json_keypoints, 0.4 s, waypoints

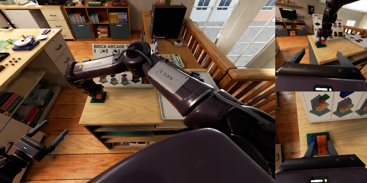R 629 -34 46, 32 -19 -93, -51 -86 0, 41. L 462 200 130, 60 -78 -19, -79 -61 0, 110. Base. Head -31 51. Camera 121 -36 611, 54 -32 -78, -51 -86 0
{"right": {"points": [589.9, -10.8, 157.7, 644.5, -7.3, 46.5, 612.9, -60.1, 46.4]}, "left": {"points": [389.3, 293.1, 152.3, 410.3, 160.2, 129.8, 512.9, 240.0, 129.7]}, "base": [0.0, 0.0, 0.000], "head": [-0.534, 0.892]}

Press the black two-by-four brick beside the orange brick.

{"right": {"points": [566.6, -57.4, 196.0, 632.6, -41.0, 85.6, 579.3, -123.9, 85.3]}, "left": {"points": [389.0, 293.3, 152.2, 410.0, 160.4, 129.5, 512.7, 240.2, 129.6]}, "head": [-0.532, 0.892]}
